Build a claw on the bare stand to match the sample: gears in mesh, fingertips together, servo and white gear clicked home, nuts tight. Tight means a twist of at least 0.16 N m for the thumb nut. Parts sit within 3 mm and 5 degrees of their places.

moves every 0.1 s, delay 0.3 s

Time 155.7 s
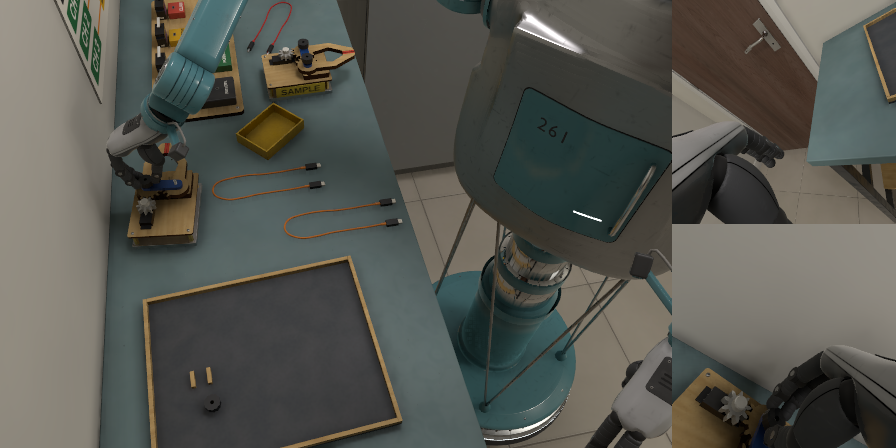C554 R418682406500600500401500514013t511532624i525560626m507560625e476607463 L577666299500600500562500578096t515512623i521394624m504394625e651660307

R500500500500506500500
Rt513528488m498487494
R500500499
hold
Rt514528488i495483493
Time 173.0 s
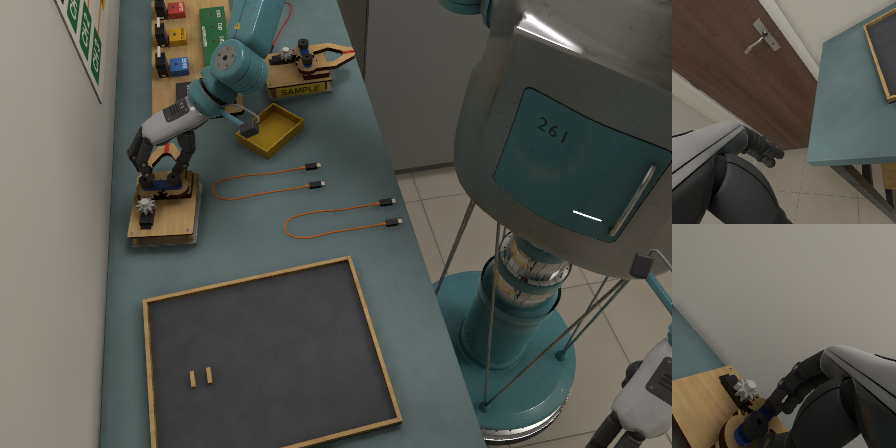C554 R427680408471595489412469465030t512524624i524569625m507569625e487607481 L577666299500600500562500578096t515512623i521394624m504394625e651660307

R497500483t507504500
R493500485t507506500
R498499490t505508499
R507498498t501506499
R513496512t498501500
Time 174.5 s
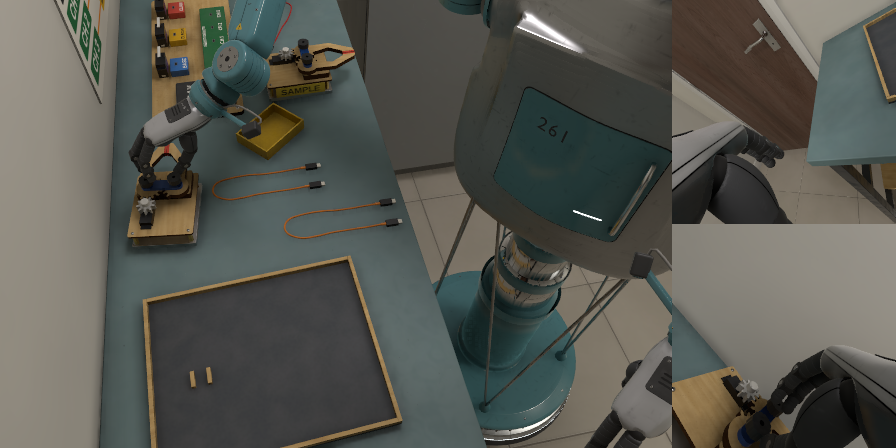C554 R428680407471595489412469465031t511523624i524569625m507569625e487607481 L577665299500600500562500578096t515512623i521394624m504394625e651660307

R493500485t507506500
R498499490t505508500
R507498498t502507500
R513496512t498501500
R511495524t497499500
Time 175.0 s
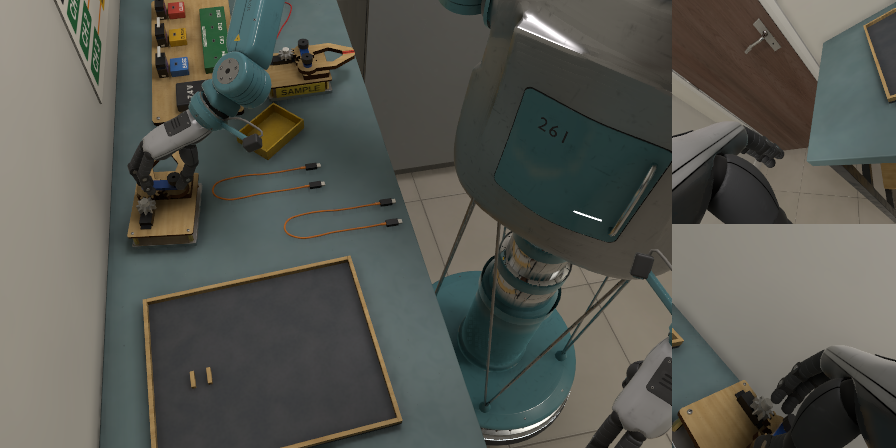C554 R428680400471595488412469465030t518524625i524569625m507569625e483608477 L577666299500600500562500578096t515512623i521394624m504394625e651660307

R494500525t497498500
R479505517
R483505505
R496502496
R506500492
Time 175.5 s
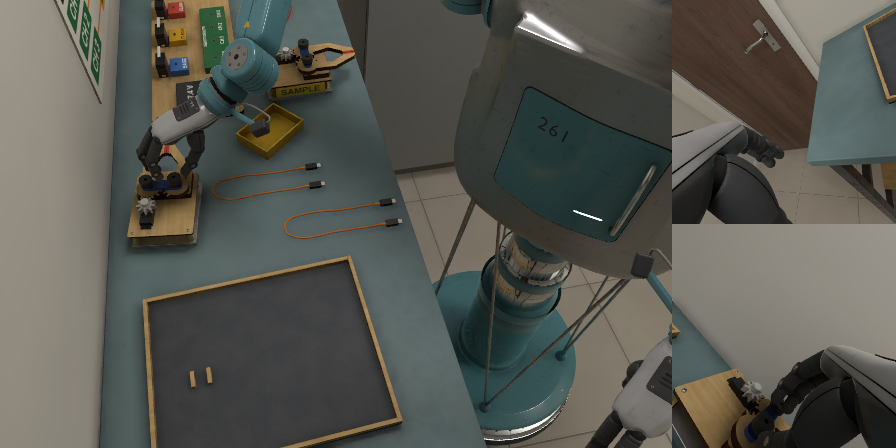C554 R427680409471595488412469465030t515525625i524569625m507569625e488606482 L578665299500600500562500578096t515512623i521394624m504394625e651660307

R510499489
R508500486t504500500
R504500483
R497500483t507503500
R493499485t508506499
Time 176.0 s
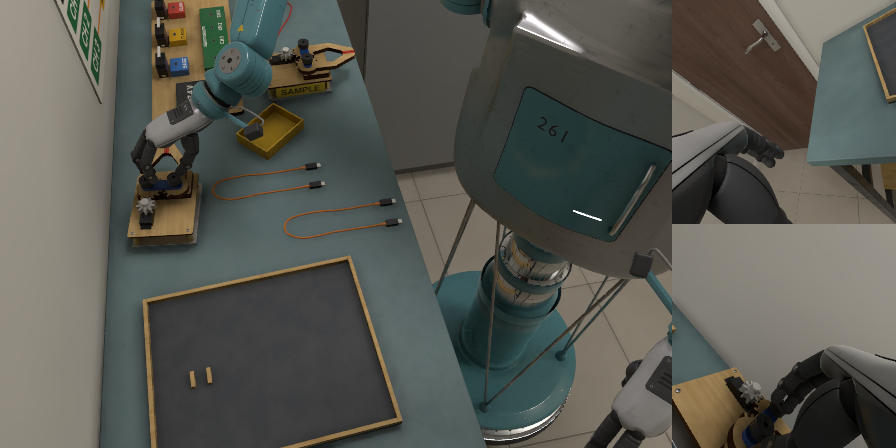C554 R428680406471595489412469465033t510522625i524569625m507569625e486607480 L577665299500600500562500578096t515512623i521394624m504394625e651660307

R498499490t505508499
R507499496t501506499
R512500504t498501500
R511500511t497499500
R505501516
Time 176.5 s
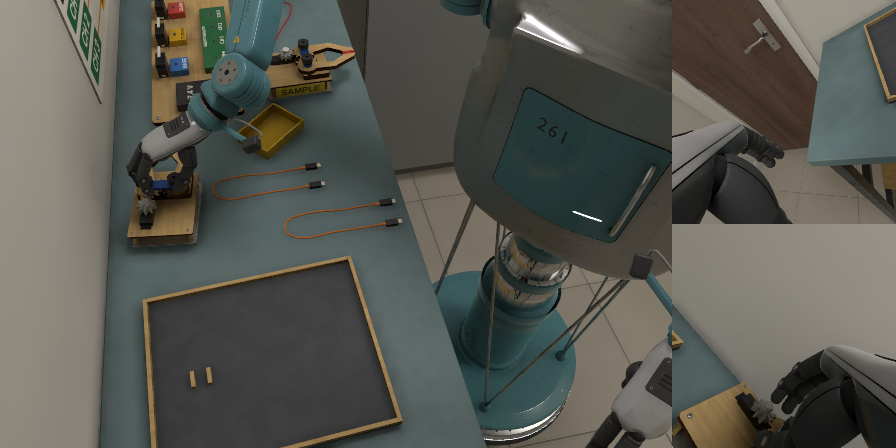C554 R429680400471595488412469465029t518526624i524569625m507569625e483608477 L577666299500600500562500578096t515512623i521394624m504394625e651660307

R500501516e510499511
R498501511e507501508
Le501499501
hold
hold
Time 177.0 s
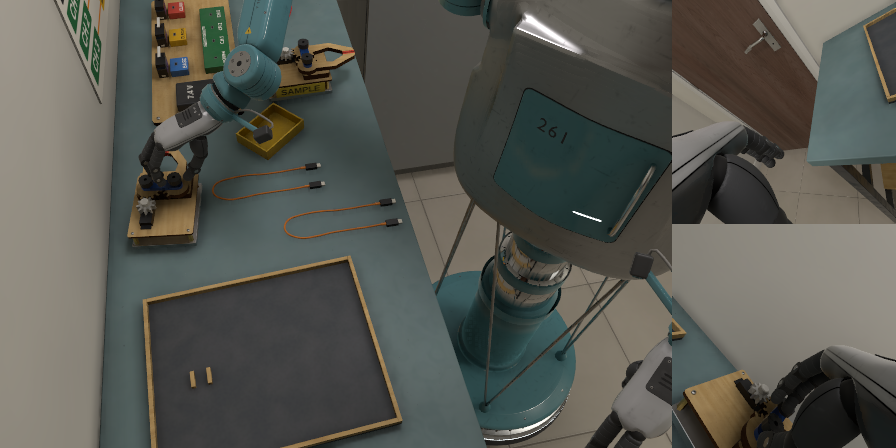C554 R431680407471595488412469465029t516525624i524569625m507569625e487607482 L578666299500600500562500578096t515512623i521394624m504394625e651660307

R500500500
R497500503
R493500509e505502506 Le500501500
R489500511
R486499506
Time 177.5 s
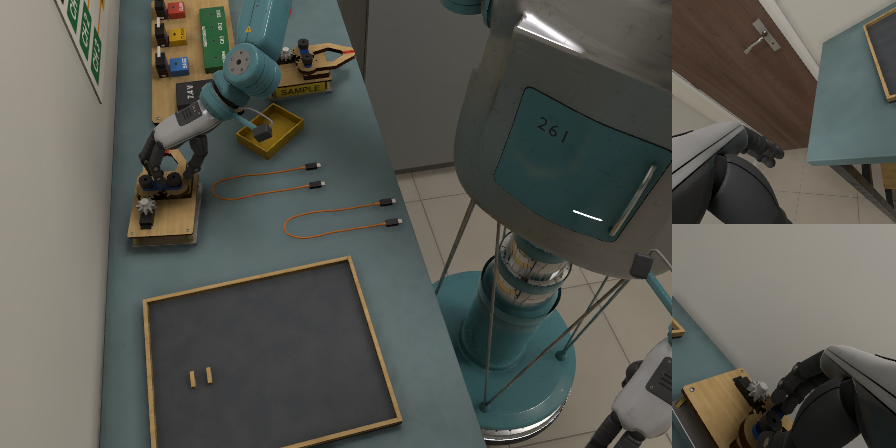C554 R431680407471595488412469465030t516525624i524569625m507569625e487606482 L577666299500600500562500578096t515512623i521394624m504394625e651660307

R489500501
R497500495
R504500492
R509500490
R509500488t502499501
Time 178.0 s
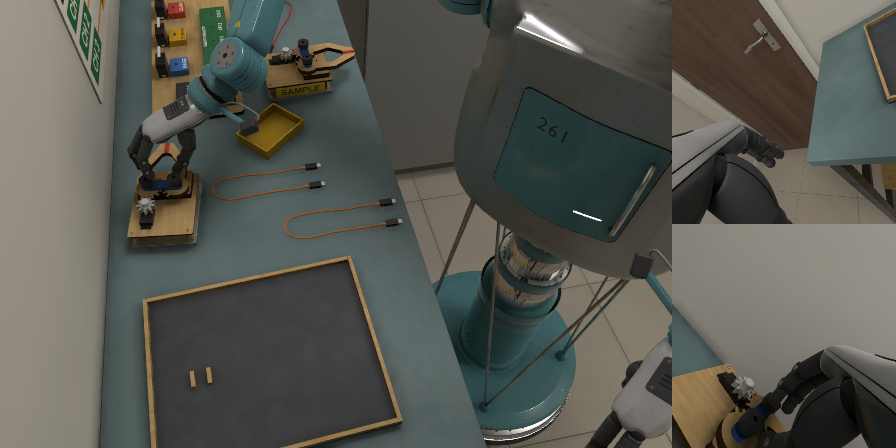C554 R426680409471595488412469465030t515525624i524569625m507569625e488607482 L577666299500600500562500578096t515512623i521394624m504394625e651660307

R506500484
R500500483t505501500
R494500484t507504500
R495500488t506507499
R503499493t503508499
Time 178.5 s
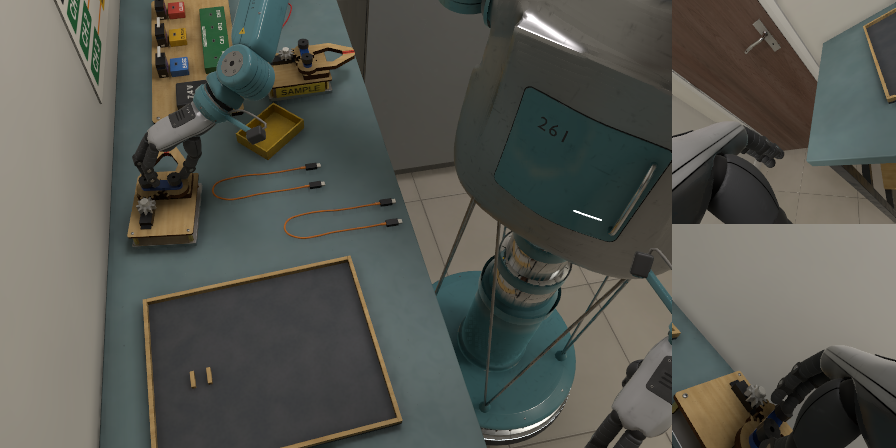C554 R429680404471595488412469465036t512519625i524569625m507569625e485607479 L578665299500600500562500578096t515512623i521394624m504394625e651660307

R511498504t500504499
R514495520t498500500
R503497527
R485502522
R479505510t499499500
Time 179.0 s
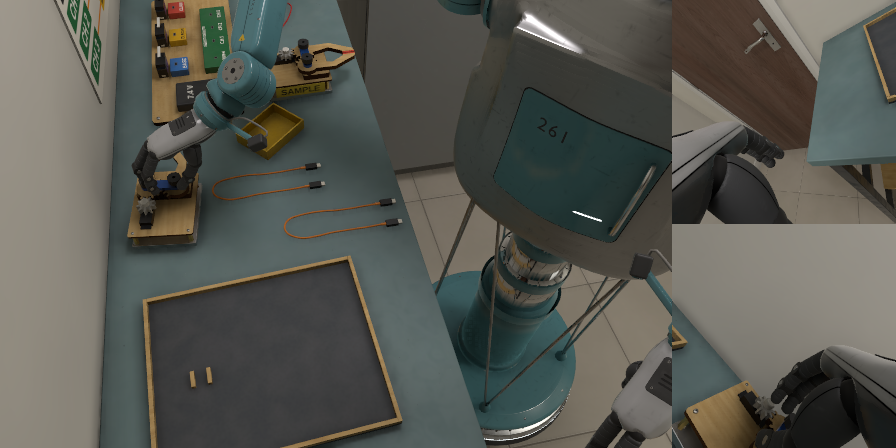C554 R431679404471595488412469465029t517526624i524569625m507569625e486607480 L577666299500600500562500578096t515512623i521394624m504394625e651660307

R489504500
R502501493
R509500490
R509500488
R506500485
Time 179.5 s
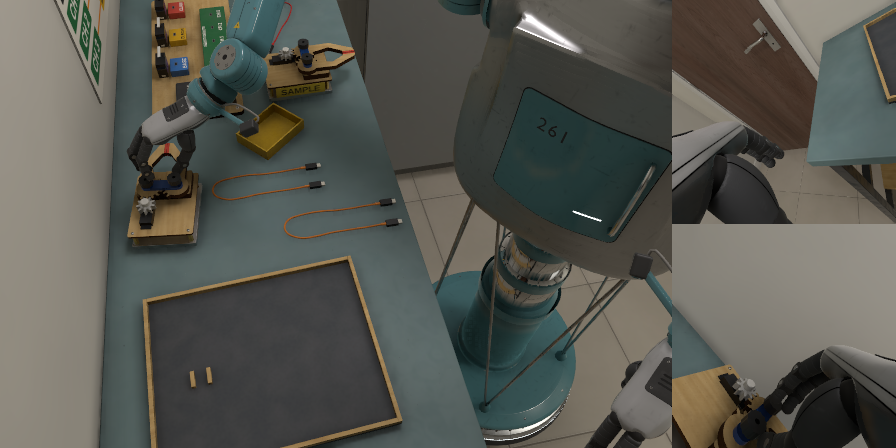C554 R426680409471595488412469465030t514524624i524569625m507569625e487607482 L577666299500600500562500578096t515512623i521394624m504394625e651660307

R500499483t505502500
R494500484t506504500
R494500488t506507500
R503499493t503508500
R511497504t500504500
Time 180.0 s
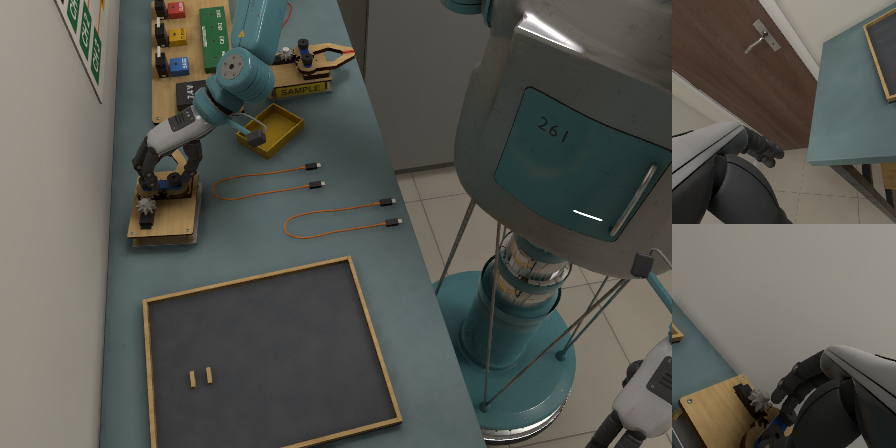C554 R428680402471595488412469465036t515519625i524569625m507569625e484608478 L578666299500600500562500578096t515512623i521394624m504394625e651660307

R514495520t498500500
R503497526
R485502522
R479505511t499499500
R489504500
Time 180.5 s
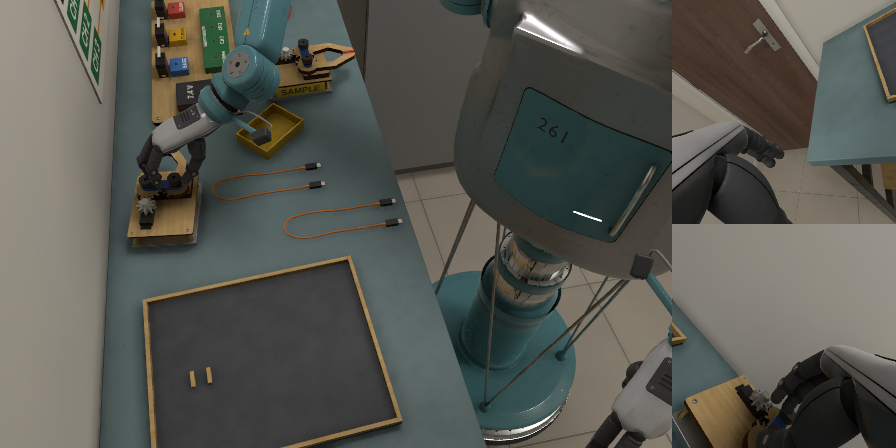C554 R431679407471595488412469465029t516525625i524569625m507569625e488606482 L578665299500600500562500578096t515512623i521394624m504394625e651660307

R502501493
R509500490
R509500488
R506500485t504500500
R501499483t506501500
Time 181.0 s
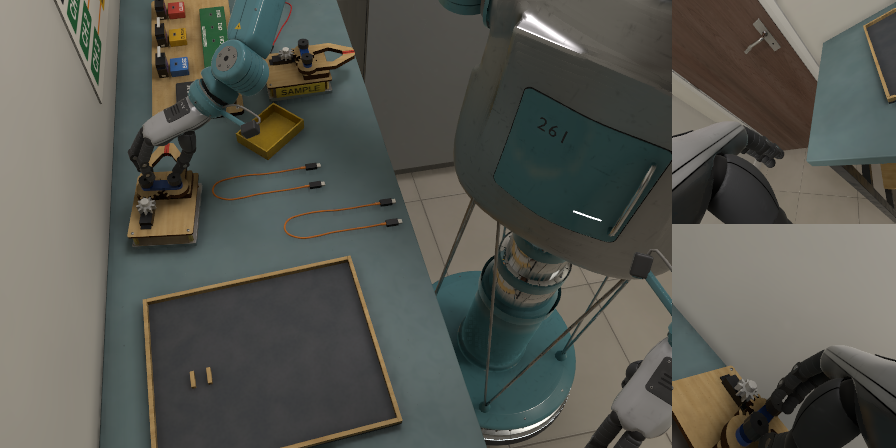C554 R427680408471595489412469465030t512524624i524569625m507569625e487606481 L577666299500600500562500578096t515512623i521394624m504394625e651660307

R494500483t507504500
R494499487t506507499
R503499493t503508499
R511500500t500504499
R512500508t498500500
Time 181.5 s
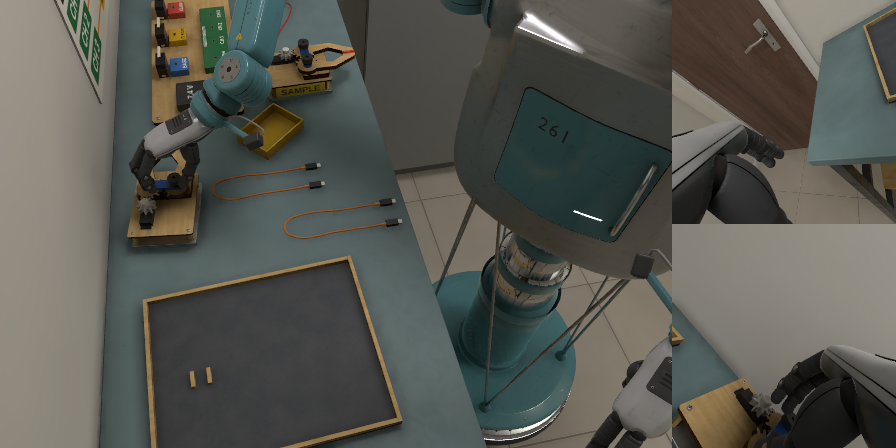C554 R427680401471595488412469465032t517522625i524569625m507569625e483608477 L578666299500600500562500578096t515512623i521394624m504394625e651660307

R508501513
R502501516
R499500514t499499500
hold
hold
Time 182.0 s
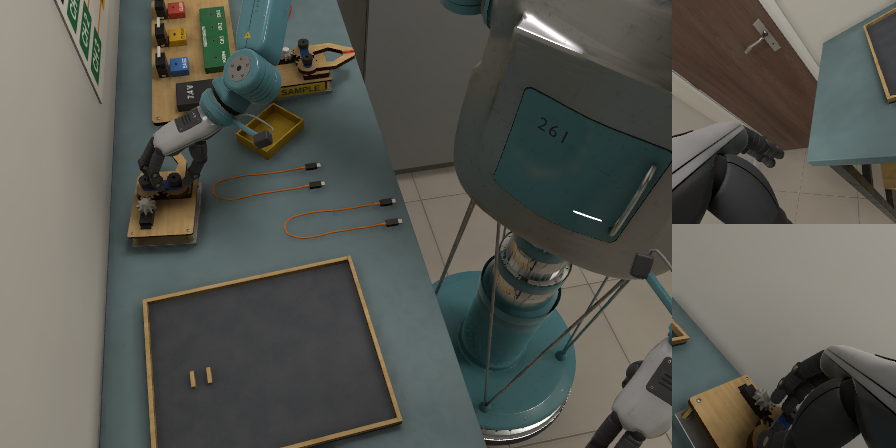C554 R431680405471595488412469465029t516525624i524569625m507569625e486607480 L577666299500600500562500578096t515512623i521394624m504394625e651660307

hold
R495501506e503503504 Le500500500
R489501511
R486500509
R487500504
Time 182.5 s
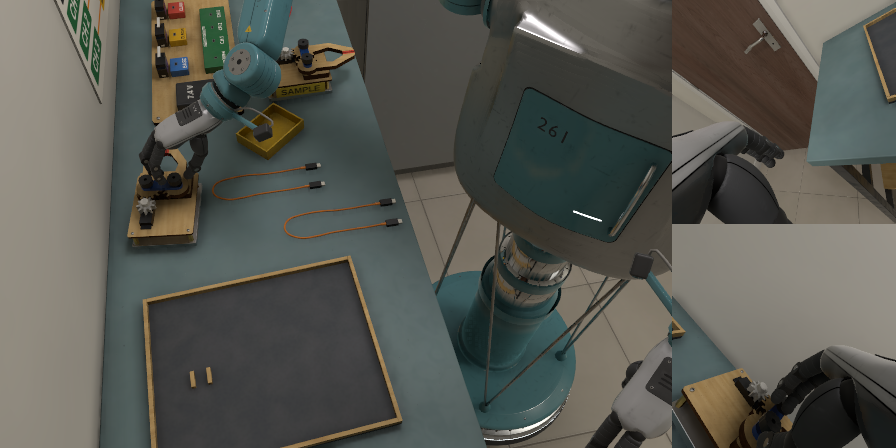C554 R431680407471595488412469465030t516525624i524569625m507569625e488606482 L577666299500600500562500578096t515512623i521394624m504394625e651660307

R493500498
R500500494
R507499491
R510499489
R508500486
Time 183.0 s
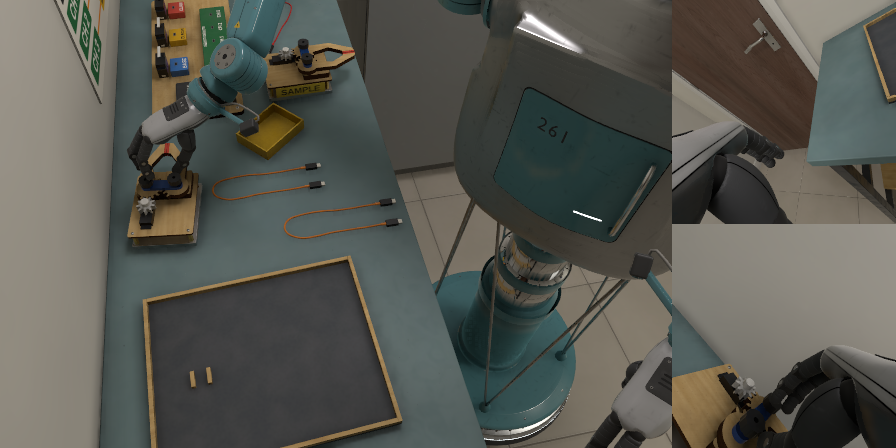C554 R426680409471595488412469465030t515525624i524569625m507569625e487607482 L577666299500600500562500578096t515512623i521394624m504394625e651660307

R503500484t504501501
R497500483t506503500
R493500485
R498499490t504508499
R507498498t502507499
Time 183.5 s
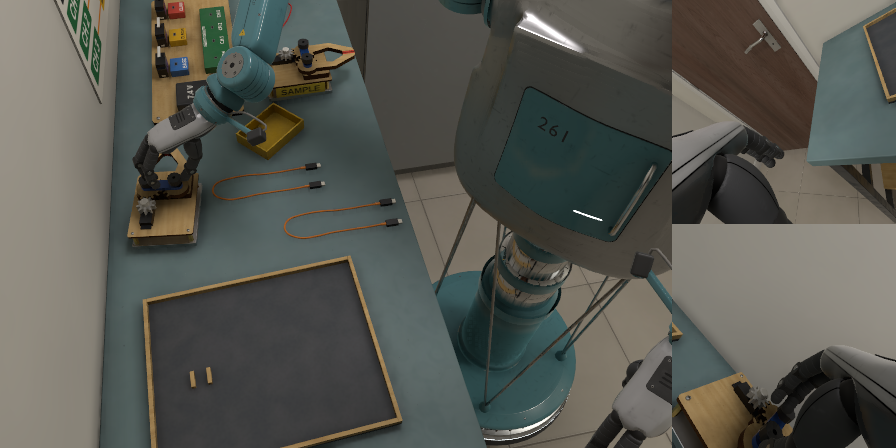C554 R429680403471595488412469465036t514518625i524569625m507569625e485608478 L578666299500600500562500578096t515512623i521394624m504394625e651660307

R513496512t499501500
R511495525t498499500
R495500525
R479505517
R482505505
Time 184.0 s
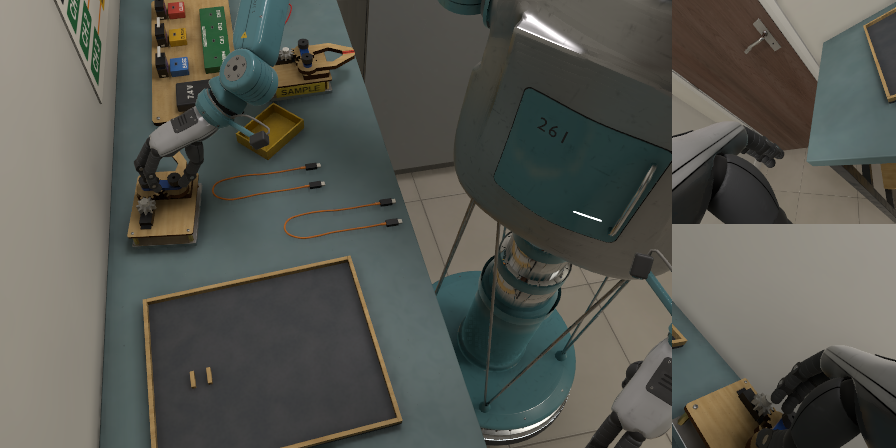C554 R431679405471595488412469465029t517526624i524569625m507569625e487607481 L577666299500600500562500578096t515512623i521394624m504394625e651660307

R496502496
R507500491
R510499489
R507500486
R503500484
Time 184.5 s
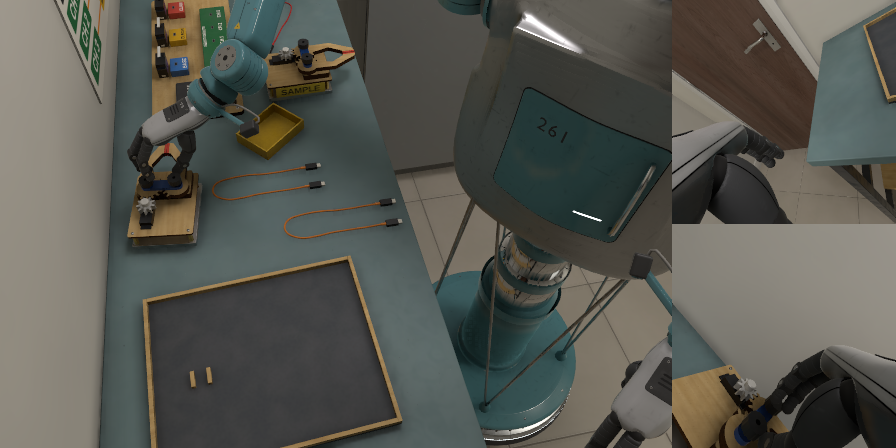C554 R427680408471595488412469465030t513524624i524569625m507569625e487607481 L577666299500600500562500578096t515512623i521394624m504394625e651660307

R497500483t506503500
R493500485t507506500
R498499490t505508500
R507498497t502507500
R514496512t499502500
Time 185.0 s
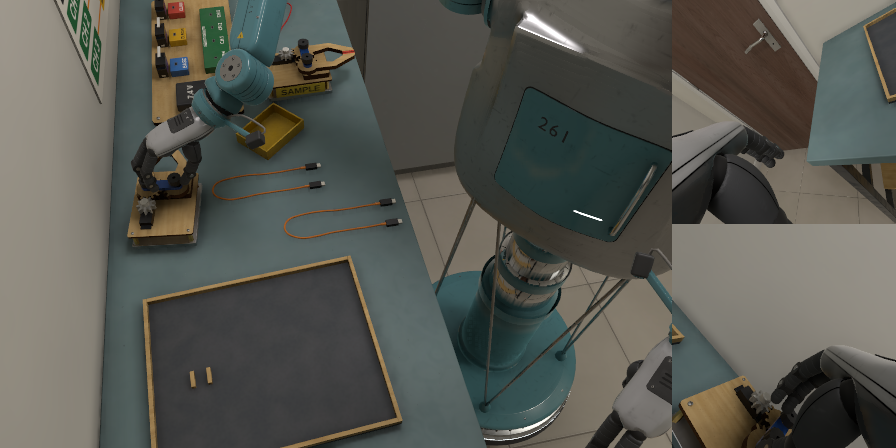C554 R428680401471595488412469465034t516520625i524569625m507569625e484608477 L578666299500600500562500578096t515512623i521394624m504394625e651660307

R511495525t497499500
R494500525
R479505517
R482505505
R496502496t500499500
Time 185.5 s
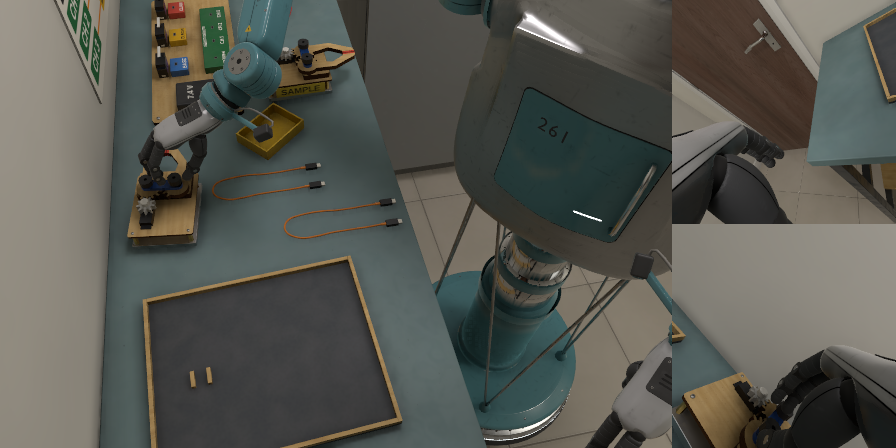C554 R430679408471595488412469465029t516525625i524569625m507569625e488606483 L578665299500600500562500578096t515512623i521394624m504394625e651660307

R507499491
R510499489
R508500486
R504500484t505501500
R497500483
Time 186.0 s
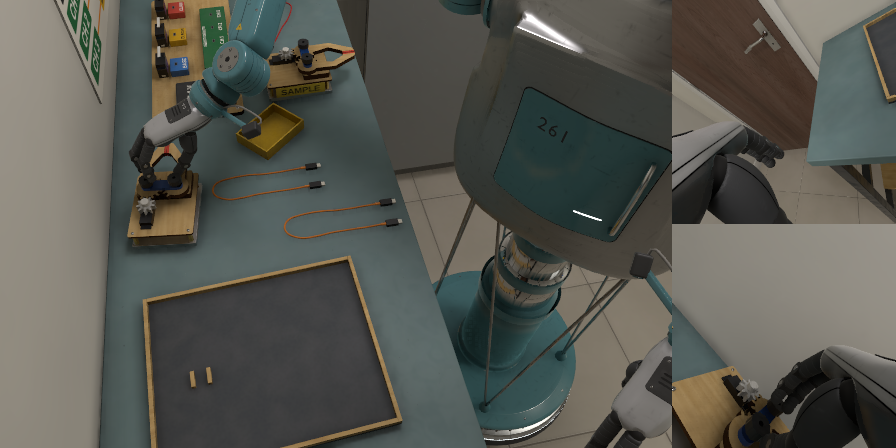C554 R428680407471595489412469465031t511523624i524569625m507569625e487606481 L577665299500600500562500578096t515512623i521394624m504394625e651660307

R492500486t506506499
R498499490t504508499
R507499496
R513499504t499502500
R511501511t498499500
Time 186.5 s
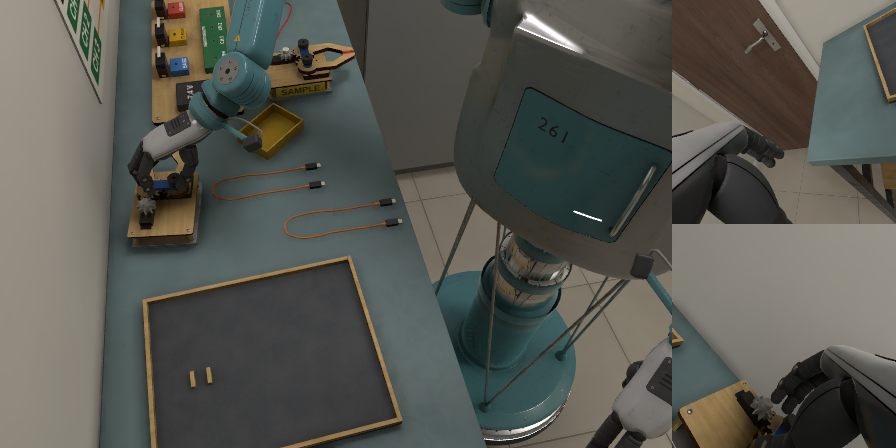C554 R427680400471595488412469465030t517524624i524569625m507569625e483608477 L577666299500600500562500578096t515512623i521394624m504394625e651660307

R505501516
R500501516
R498500510t499499500
hold
hold
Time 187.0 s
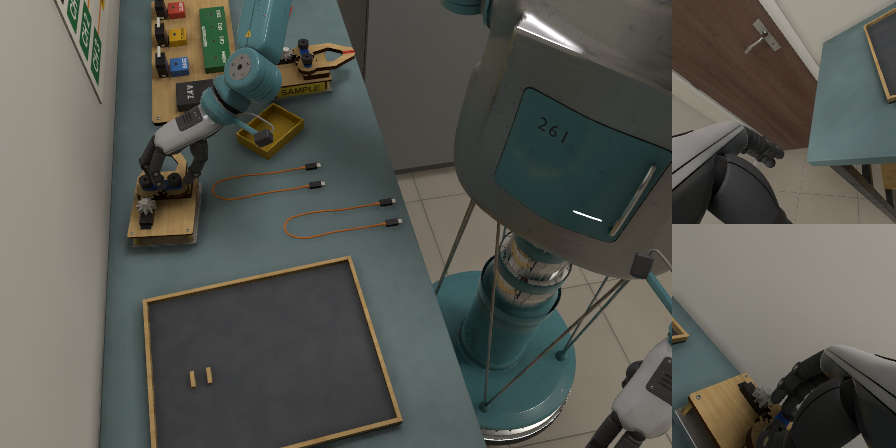C554 R431680406471595488412469465029t516525624i524569625m507569625e487606481 L577666299500600500562500578096t515512623i521394624m504394625e651660307

R495500507
R489500512e505502506 Le500500500
R486500510
R487500503
R493501497
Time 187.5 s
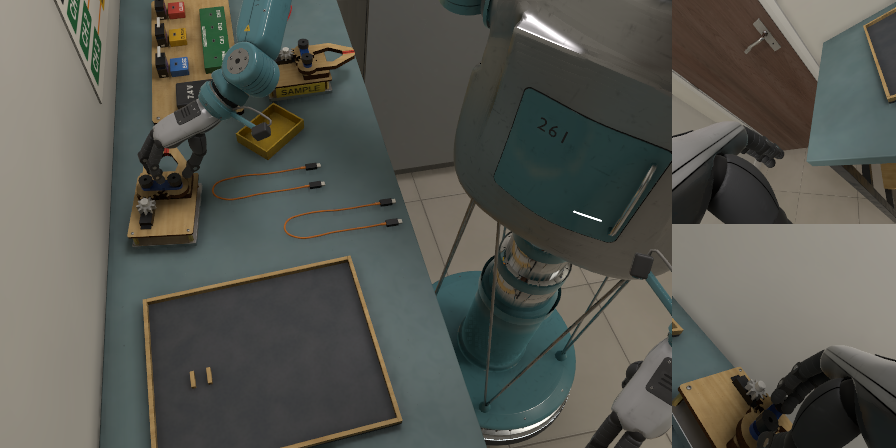C554 R429680409471595489412469465030t515525624i524569625m507569625e488606483 L577666299500600500562500578096t515512623i521394624m504394625e651660307

R500500493
R507500491
R510500489
R508500486
R504499484t505501501
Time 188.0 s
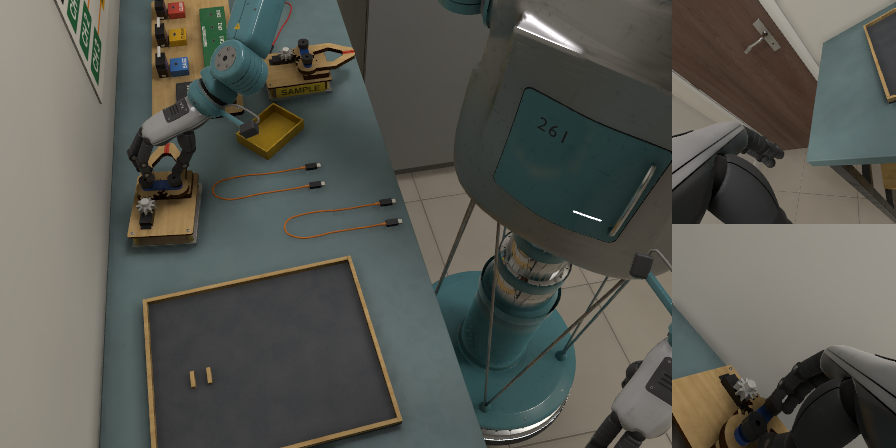C554 R427680408471595489412469465030t512525624i524569625m507569625e487607481 L577666299500600500562500578096t515512623i521394624m504394625e651660307

R497500483t506503500
R493500485t507506500
R498499490t505508499
R507499498t502507499
R514496512t499501500
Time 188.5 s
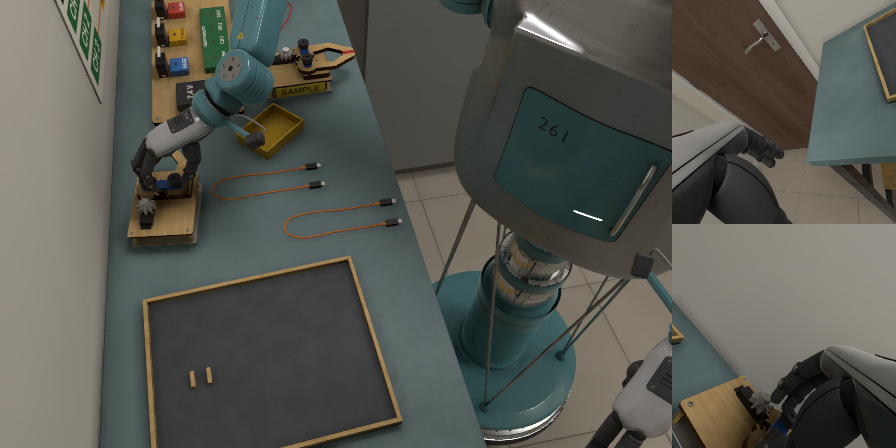C554 R428680401471595488412469465034t516521625i524569625m507569625e484608477 L578666299500600500562500578096t515512623i521394624m504394625e651660307

R511495525t497499500
R494499525
R479505517
R482505505
R496502496
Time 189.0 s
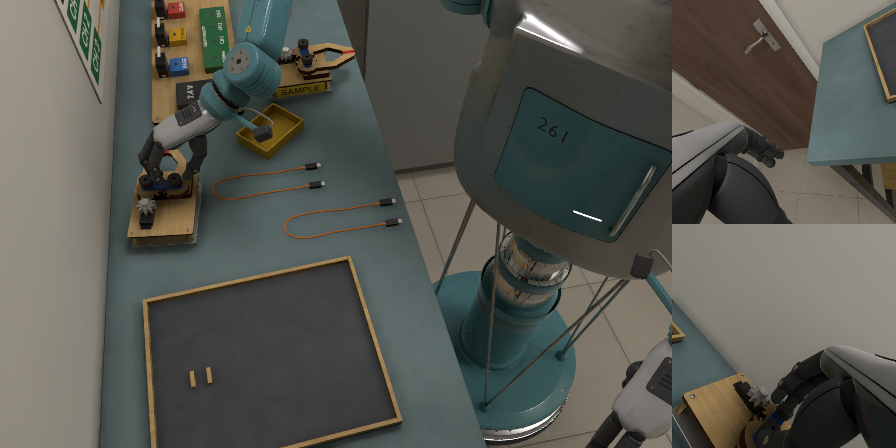C554 R430679408471595488412469465029t516525624i524569625m507569625e488606483 L578665299500600500562500578096t515512623i521394624m504394625e651660307

R507500491
R510500489
R508500486t503499500
R504500484t505500500
R497500483t507502500
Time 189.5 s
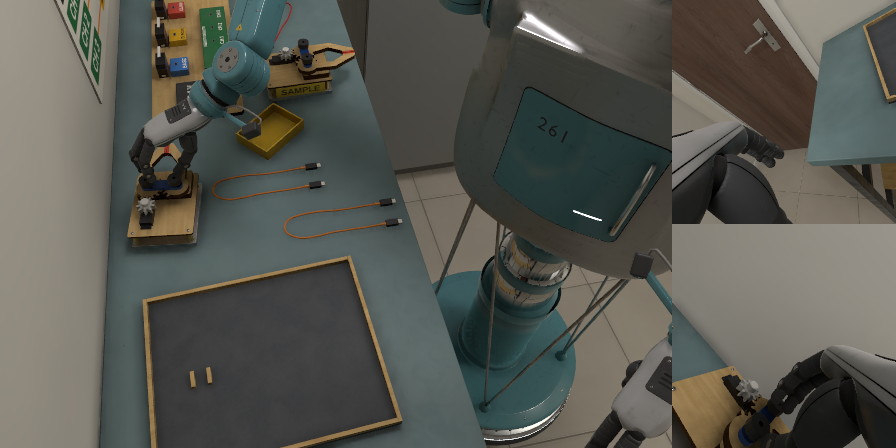C554 R428680407471595489412469465030t511524624i524569625m507569625e487607481 L577665299500600500562500578096t515512623i521394624m504394625e651660307

R492500486t507505500
R498499490t505507500
R508498498t502507500
R514496512t499502500
R511495525t497499500
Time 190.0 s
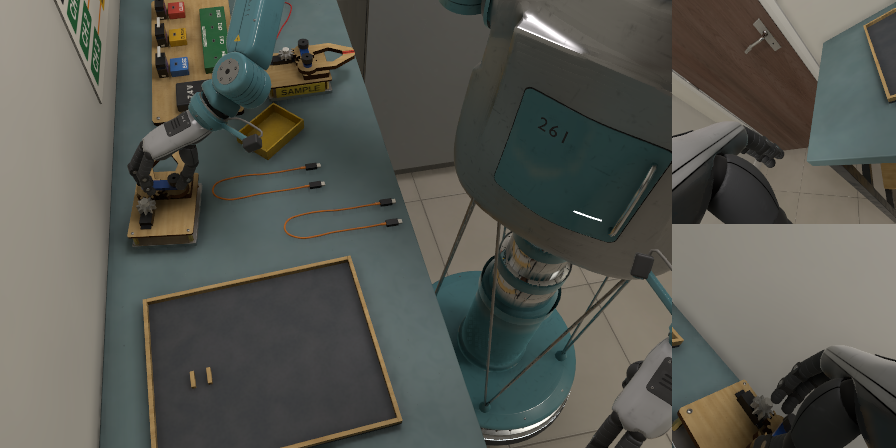C554 R427680400471595488412469465031t518523624i524569625m507569625e483608477 L577666299500600500562500578096t515512623i521394624m504394625e651660307

R494500525
R479505517
R482505505
R496502496
R507500491
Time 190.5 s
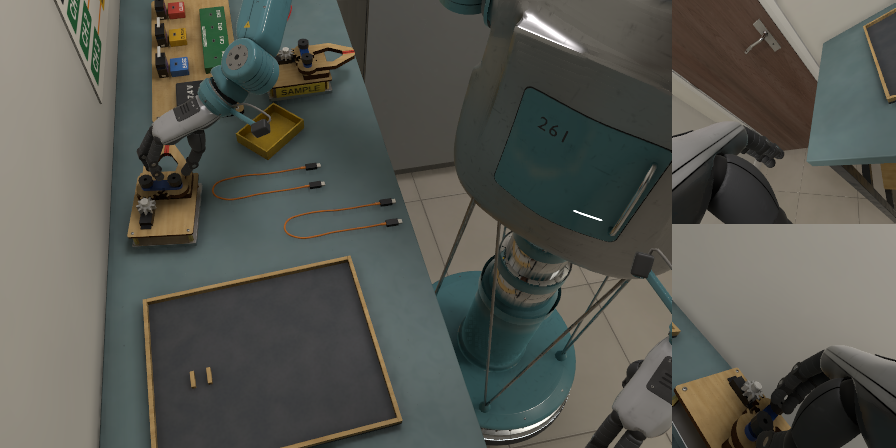C554 R427680409471595488412469465030t516524624i524569625m507569625e488606482 L578665299500600500562500578096t515512623i521394624m504394625e651660307

R510500489
R507500486
R503499484t504501500
R498499483t506503500
R493500485t507506500
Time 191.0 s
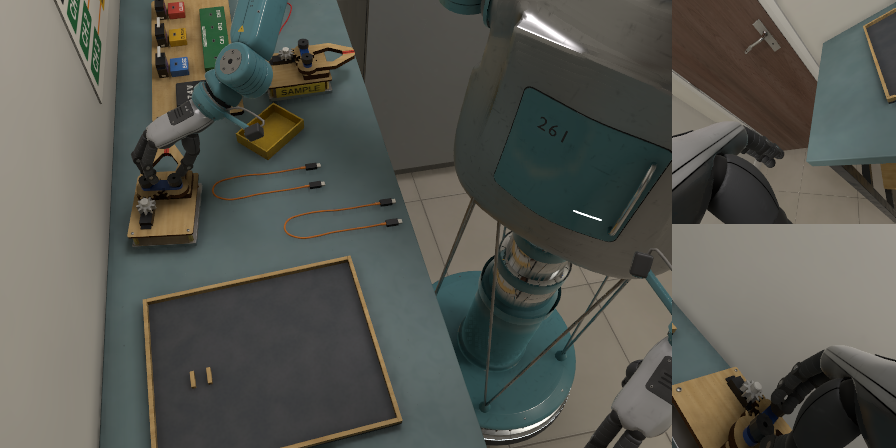C554 R428680406471595489412469465033t511522624i524569625m507569625e486607480 L577665299500600500562500578096t515512623i521394624m504394625e651660307

R498500490t505508499
R507499496t502508499
R512499504t499503499
R510500511t498499500
R505501515
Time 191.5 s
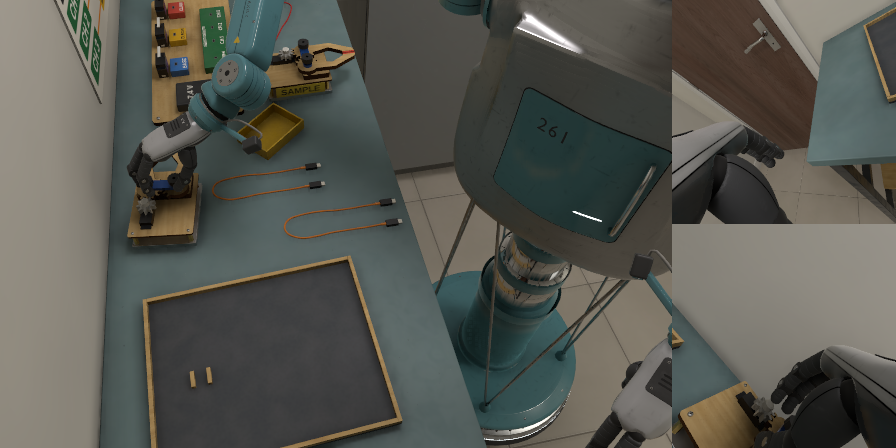C554 R429680400471595488412469465029t518526624i524569625m507569625e483608477 L577666299500600500562500578096t515512623i521394624m504394625e651660307

R500501515t498498500
R498500511t499499500
R499500504
hold
hold
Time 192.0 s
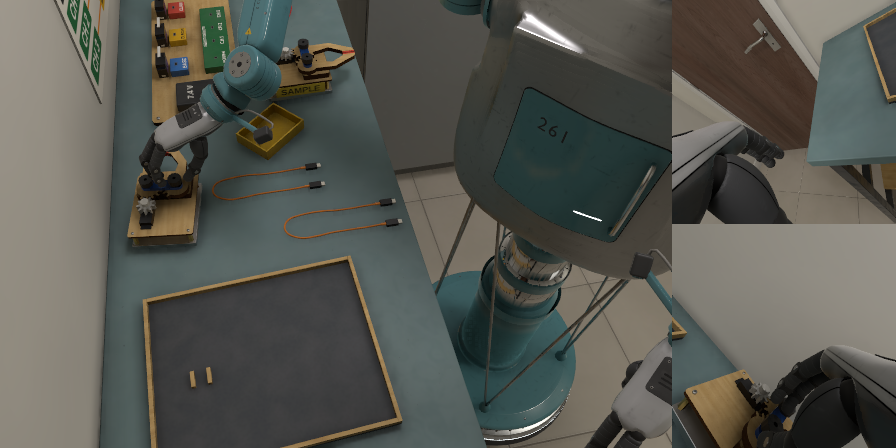C554 R431680407471595488412469465030t515525624i524569625m507569625e487606481 L577666299500600500562500578096t515512623i521394624m504394625e651660307

R499501500503499495500t500501500i499500500m500499500
R497502500505498489500t500505499i499498500m500497499
R497502499506495486500t500501500i499500500m500499500
R497502498507491487500t500504500i500498500m500498500
R497502498507483487500t500498501i500500501m500501501
R498502499507476488500m500501500
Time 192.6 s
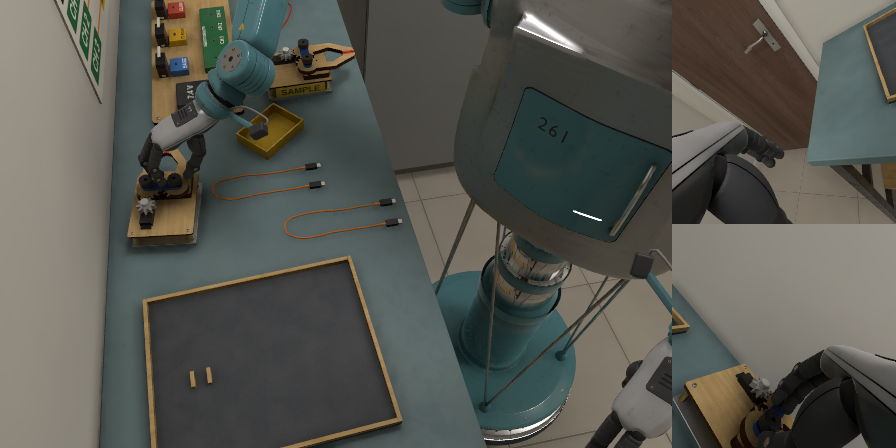C554 R431681407481598492410480462026t515527624i523568625m507568625e486606481 L577666299500600500562500578096t515512623i521394624m504394625e651660307

R499501499505471493500i500501500
R500500499502469497500
R500500500500469499500
R500500500500469500500
R500500500500468501500
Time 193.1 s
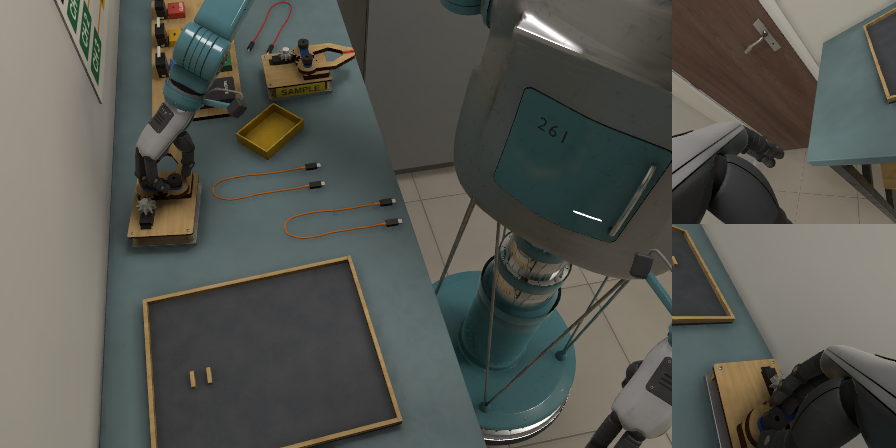C554 R430682406500600501429501429028t515526625i523568626m507568625e485606479 L577666299500600500562500578096t515512623i521394624m504394625e651660307

R500500499500467500500
R500500500500468500500
R500500499499469500500
R501500499499473500500
R500500499500484500500
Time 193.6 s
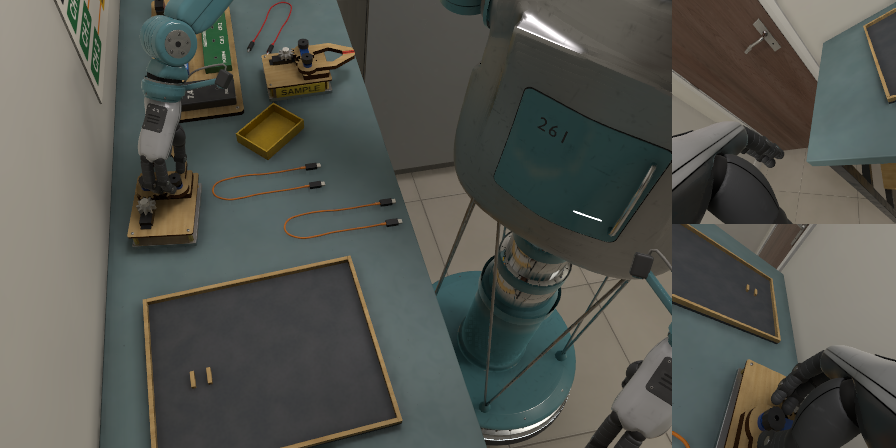C554 R430682406500600501478501402028t515526625i523569625m507569625e481608474 L577666299500600500562500578096t515512623i521394624m504394625e651660307

R500500500
hold
hold
Rt500502500i500499500m500499500
Rt500506500i500495500m500495500
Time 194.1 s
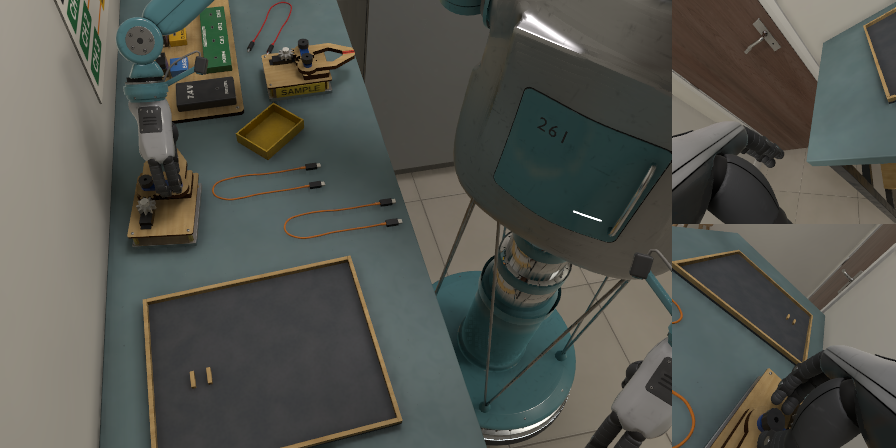C554 R430682406500600500509500400028t515526625i523569625m507569625e479609469 L577666299500600500562500578096t515512623i521394624m504394625e651660307

R500500501
Rt500505500i500495500m500495500
R500500500499500499500t500499500i500495500m500495500
Ri500495500m500495500
R500501500500503500500t500507498i500498499m500498499
